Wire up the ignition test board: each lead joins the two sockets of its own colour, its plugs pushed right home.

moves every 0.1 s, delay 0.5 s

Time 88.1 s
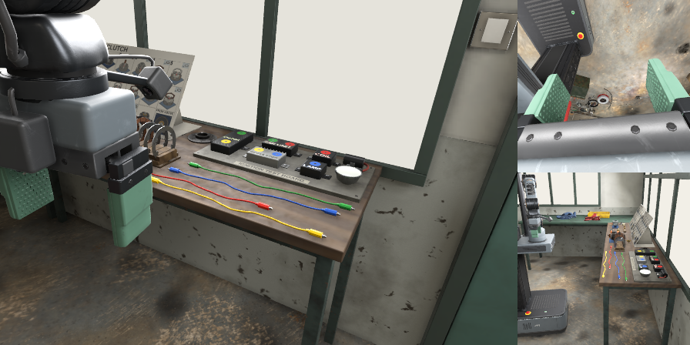C527 R461549314500600500596500471094e383469320

hold
B501500497
B505500488
B511500475
B517499462
R500500500 B521499451
B525499442
B529498434
B532498427
R501500500 B534497423
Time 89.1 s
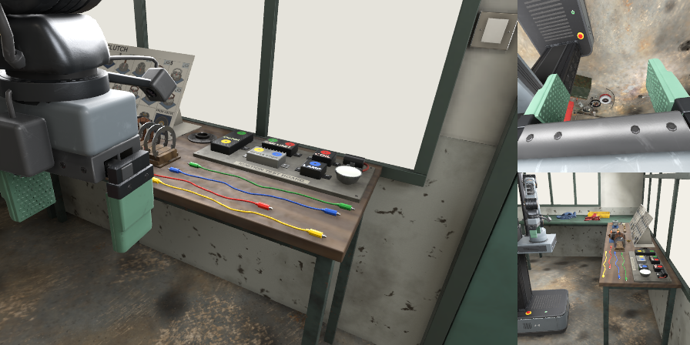C527 R462549312500600500594500467094e384469321

R500500499 B534497422
B535497420
B534497423
B533498426
B531498432
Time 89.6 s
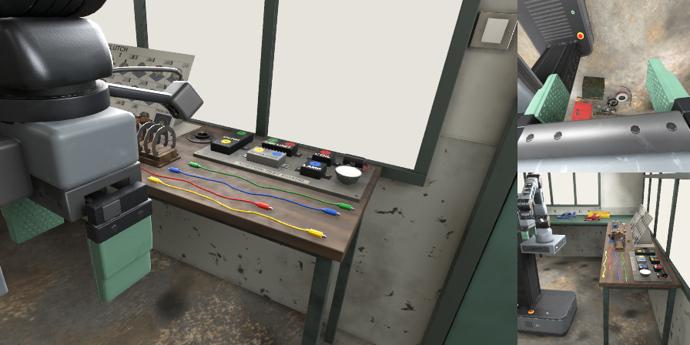C527 R466549301500600500584500446094e392469328

B528498439
B523498446
R500500500 B518499458
B514499470
B509499481
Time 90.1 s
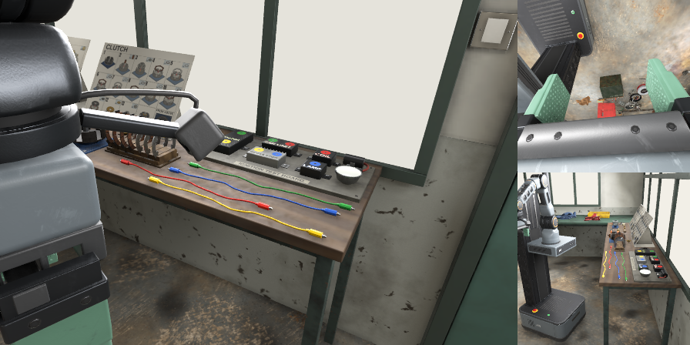C527 R467549288500600500565500424094e404469335

B505499493
R500500500 B509499509
B522500526
R503500502 B538501545
R503500503 B550502561
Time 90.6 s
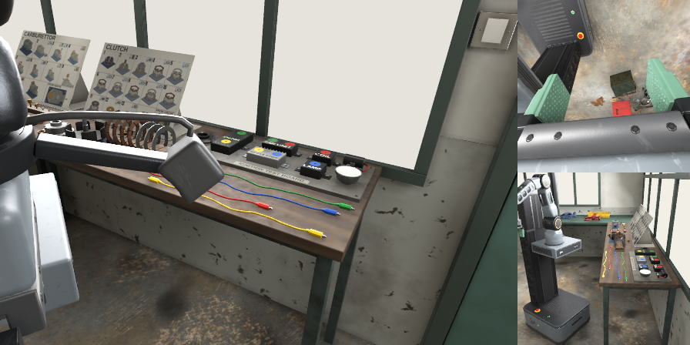C527 R467549280500600500552500415094e412469337

B556503569
B559504573
B558504570
B552503561
B541503549
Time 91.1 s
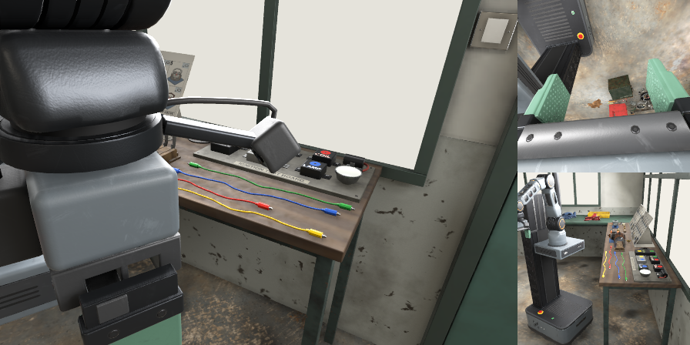C527 R481549292500600500558500419094e421469343

B527502533
B512501514
R499500497
hold
hold
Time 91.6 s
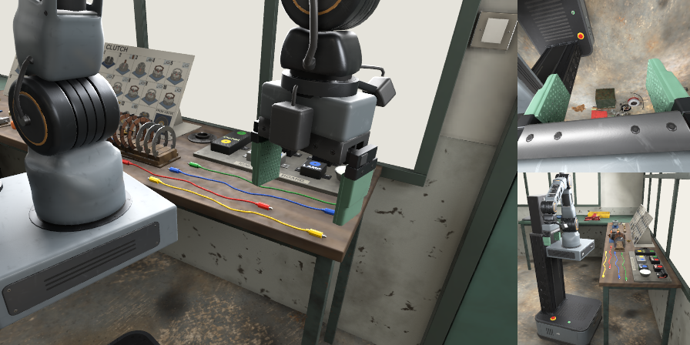C527 R514550333500600500575500434094e444469369

R500500501
hold
hold
hold
B500500500
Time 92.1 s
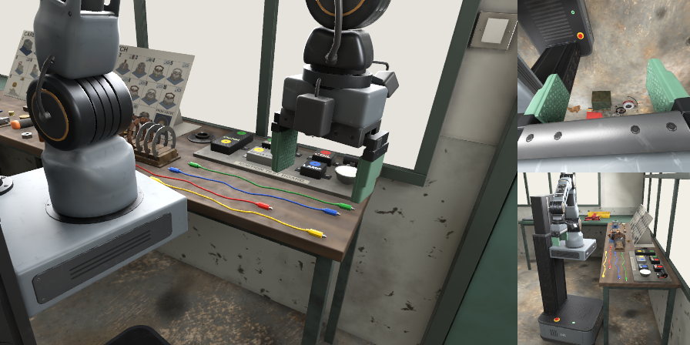C527 R518550340500600500578500438094e448469375

R500504500e500504500
R500512500e500512500
R500520500e500519500
R500525500e501522500
R500526500e501522499
R500524500e501522500
R500522500e500522500
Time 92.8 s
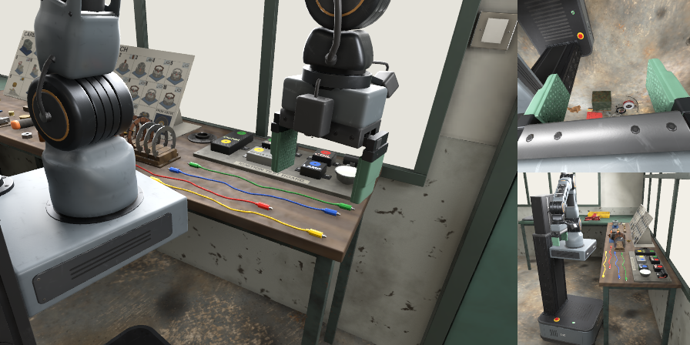C527 R518550340500600500578500438094e448470375

R500521500e500522500
R500521500e500521500
R500520500e500521500
R500518500e499521500
R500512500e498518501
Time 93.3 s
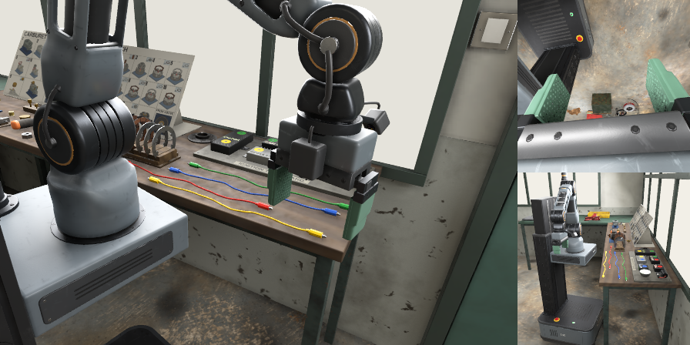C527 R518562340500600500578500438094e448480375

hold
R500500500
hold
hold
hold
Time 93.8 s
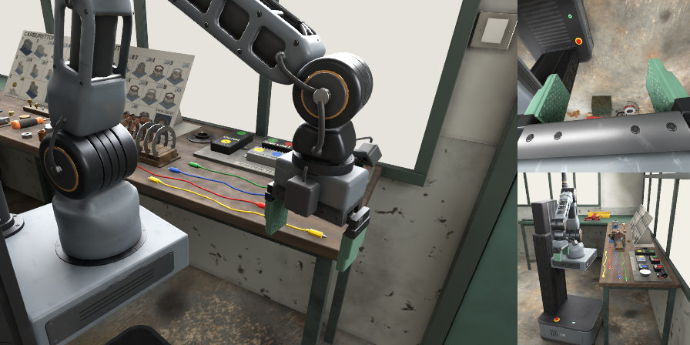C527 R518573340500600500578500438094e448492375

R501500502498497499497
R501501504495493499490
R503502508492489498500
R506503513490486497484
R508505520489485497500
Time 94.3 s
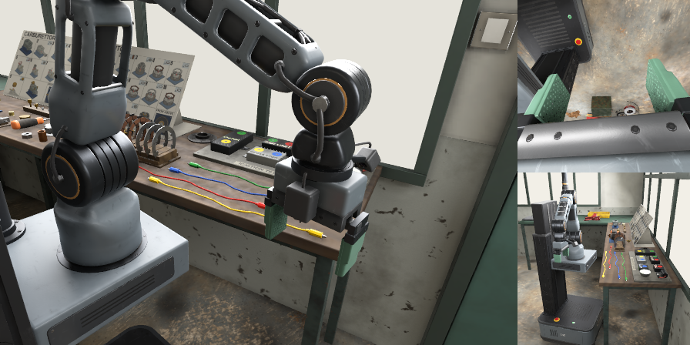C527 R518574340500600500578500438094e448494375

R511506526489485497485
R513509532490485497500
R515510537490485497493
R517511541489485497500
R519513545489485497494
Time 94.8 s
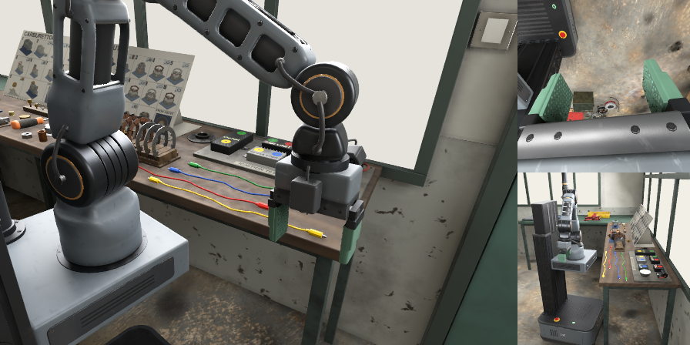C527 R520575344504599488588491453082e446493378

R520514547490485497500
R520514548491485497500
R521514548491486497500
R521514548491487497500
R520515549491487497500
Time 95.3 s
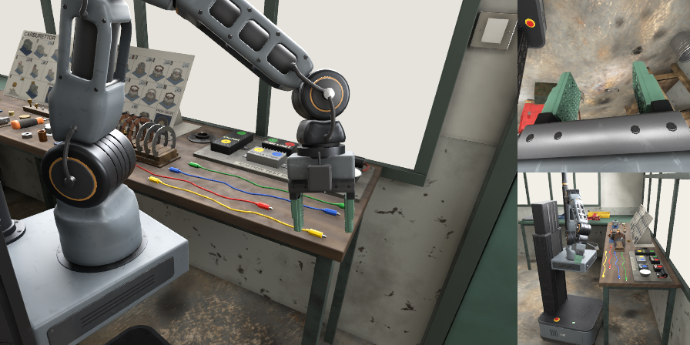C527 R528580363514595470596480481060e447493382

R520515549491486497497
R521515548491486497500
R521515548491487497500
R520516548491487497500
R520516548490486497500
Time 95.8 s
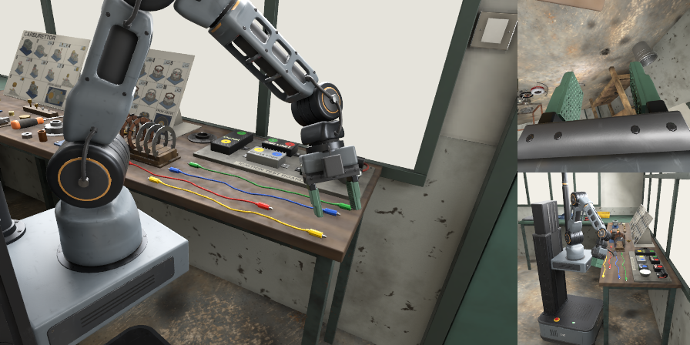C527 R540588387527587459596475510058e458497390

R521516548490486497500
R521517548490486497500
R520517546490485497500
R519517544490484497500
R517516541489484497500
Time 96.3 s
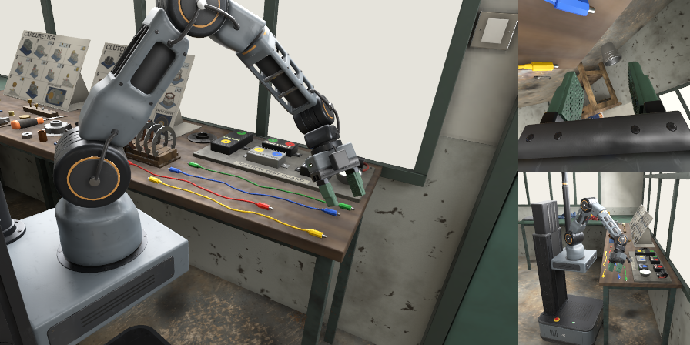C527 R552596413541578453589475538055e471505403

R516515537489485497500
R516522542489483498506
R504504505498500500500 B500500500
R502503503499500500500
R502502504499500501496
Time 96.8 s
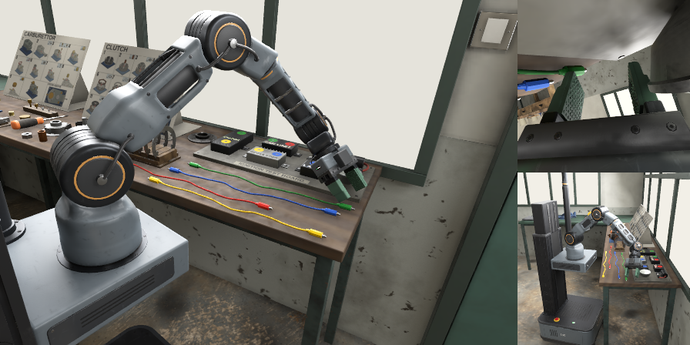C527 R564604436557566451575482563051e480520419

R503502504
hold
hold
R502502504
R500502500
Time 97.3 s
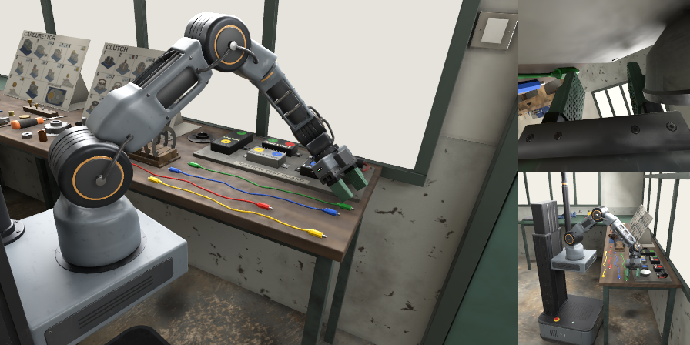C527 R564604435561564454571481567053e480521419

R500501499
hold
R500500498499501500500
R500496498499501500506
R500488498499500500500
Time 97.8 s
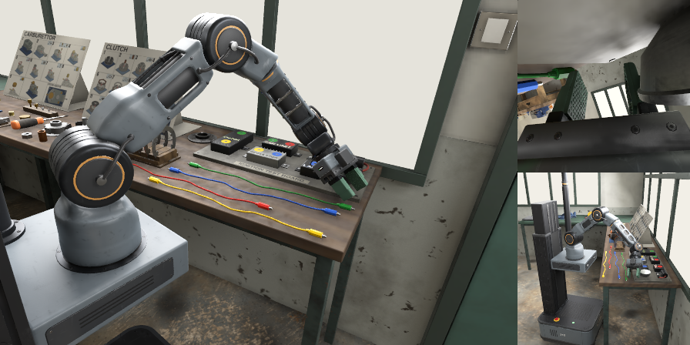C527 R565603436561564453571481568046e481521420

R498477497497497500497
R496467494494493499500
R493467491492490499489
R490477487490487498500
R489493485489486498500
R489508486489486498500
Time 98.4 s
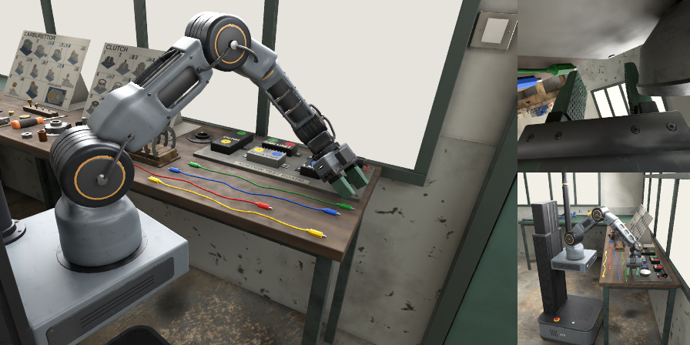C527 R565601436561564453571482568047e480520419

R491516491491488498500
R495516495493491498500
R498511498496494499500
hold
hold
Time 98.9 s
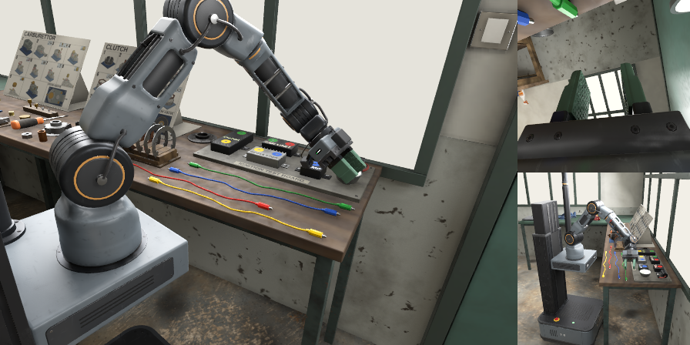C527 R560589430571555456557492582040e472510413

R500500500
hold
R500504500500500500484
R500510501
R500518501
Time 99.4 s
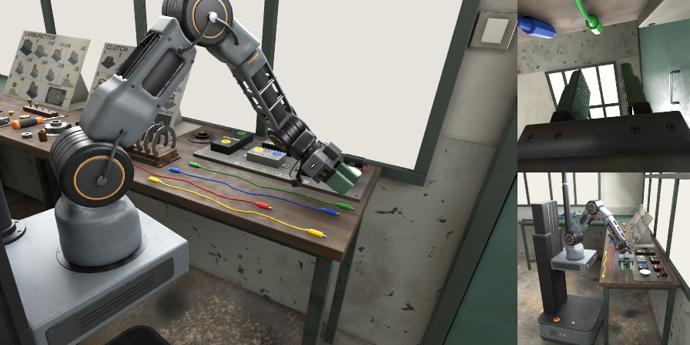C527 R558595428578550462544500590040e472510413

R500523501
R499522500
R499517500
R500510500
hold
hold
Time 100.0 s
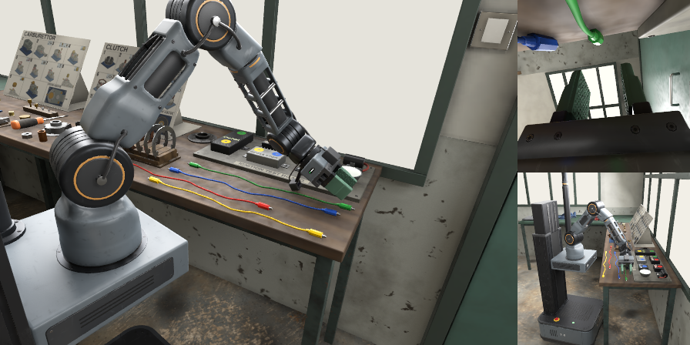C527 R558599428578550462544500590040e474512414

R500500500500500500476
hold
hold
hold
hold
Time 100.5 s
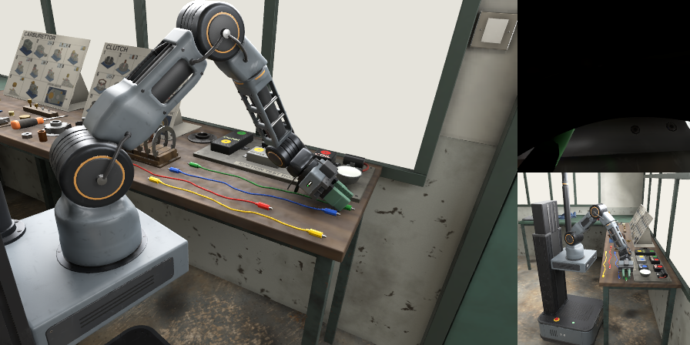C527 R558607428578549462544500590024e477516417

hold
R497496502502502501500
R493492504505504502500
R490487508509507504500
R487485511512509505500
R485484515514511506500
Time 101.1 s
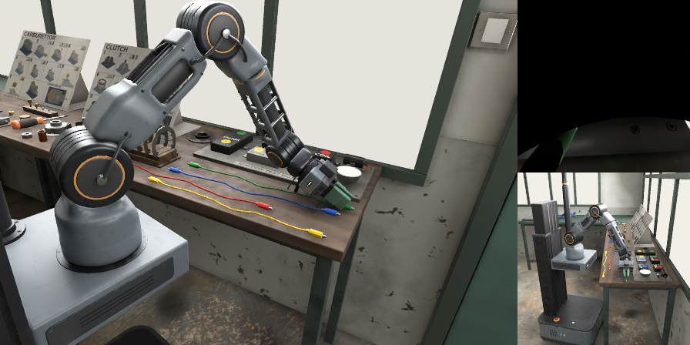C527 R558607428578549462544500590011e477516417

R484484518515511506500
R483484522515511506500
R482485524515511506500
R481486527514512506500
R481487528514512506500
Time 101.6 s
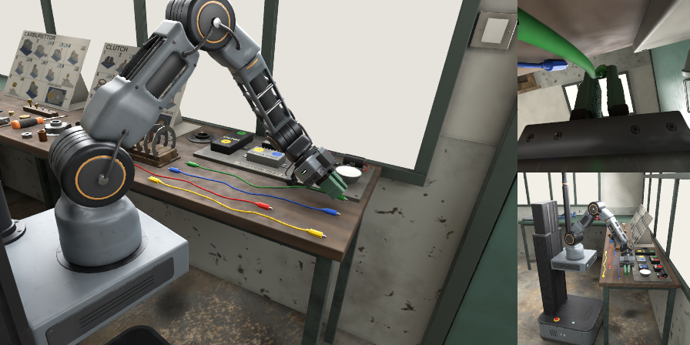C527 R553601432571559461554490584011e473512416

R481487531515511506500
R480487532515511506500
R480489533515511506500
R480490534515511506500
R480491535515512506500
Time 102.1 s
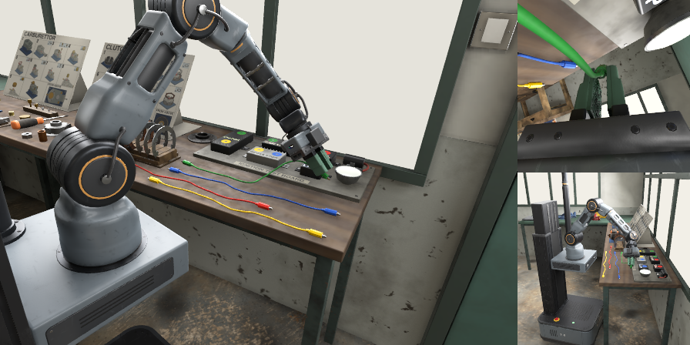C527 R544593445557575466571476566011e466507415

R480491536515512506500
R481492536515511506500
R481494535515511506500
R482495535515511506500
R483495535515511505500
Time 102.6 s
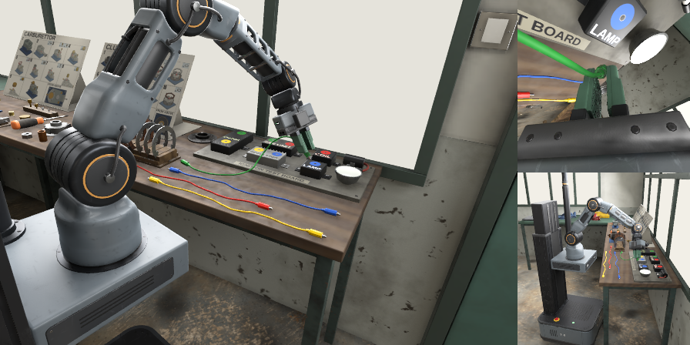C527 R534587463544588479585468541011e462506417

R484496534515511505500
R485498532514511506500
R486500530514511506500
R487500529515511506500
R488501527515511506500
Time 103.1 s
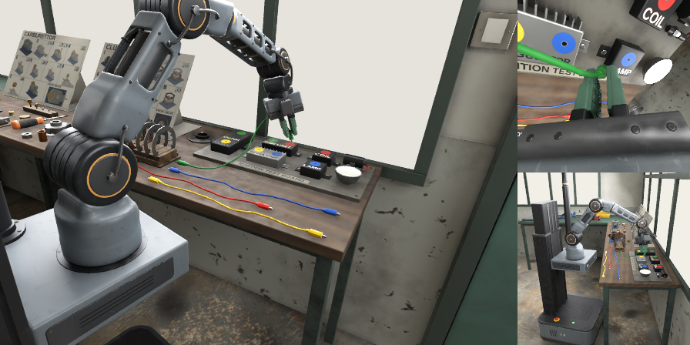C527 R525583482532595496594469513011e461508421

R491503525515511506500
R492505523515511505500
R493505520515511505500
R495506516515511506500
R498507513514511506500
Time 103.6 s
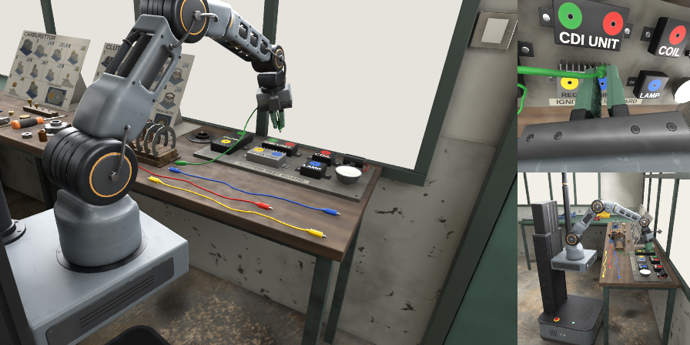C527 R518583499525596516596477486011e460510425

R500507508512509504500
R500505505509506503500
R500503502
R500501501501501501500
hold
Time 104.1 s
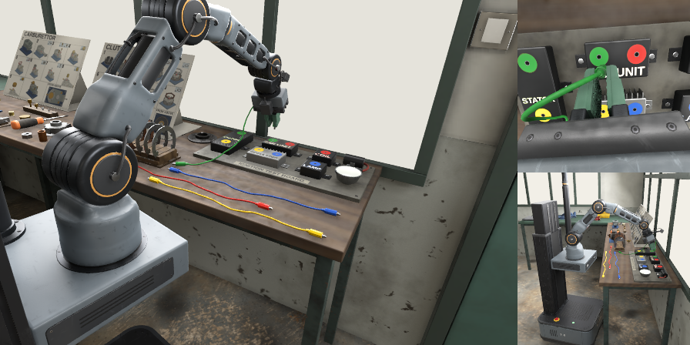C527 R515586510521590537592493462011e460511426

hold
R499505499
R499510498
R498514498
R499515499
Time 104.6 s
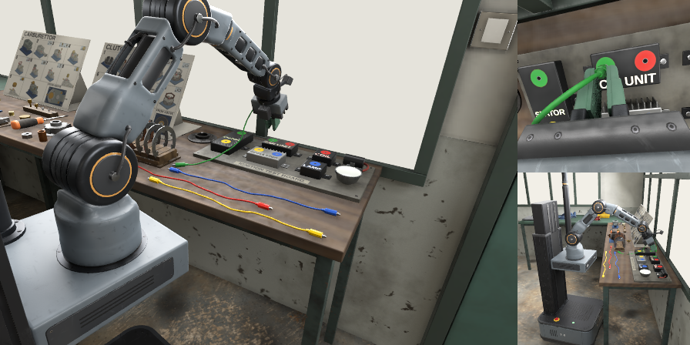C527 R515588512522587545589501455011e461511426

R499513500
R499509500
R500506500
R500506500
R500507500
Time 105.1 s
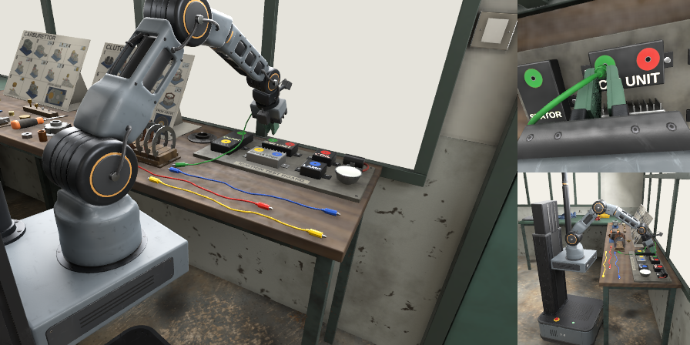C527 R515592511522587544589501455011e461512427

R500509499
R500513499
R499515499
R499515499
R499515499
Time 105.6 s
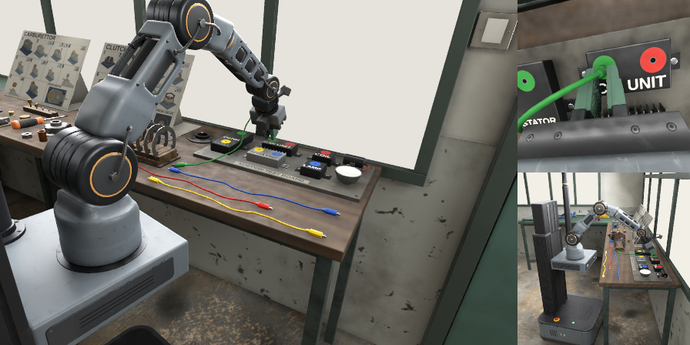C527 R515596512522587545589501455011e462513428

R499516499
R499514498
R498506498
R498498498
R498497498
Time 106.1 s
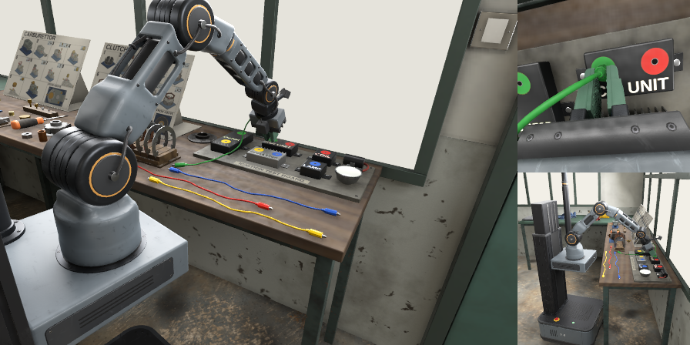C527 R515598512523586546589501455011e462514429

R499496499
R499497499
hold
R499497499500500500510
R499497499500500500507
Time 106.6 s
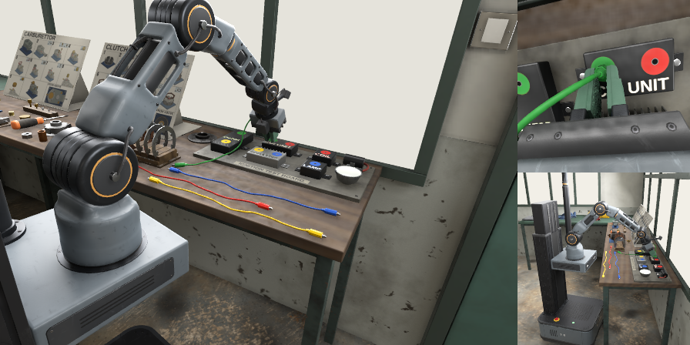C527 R515598512522587545589501455011e462514428

hold
hold
hold
R500500500
hold
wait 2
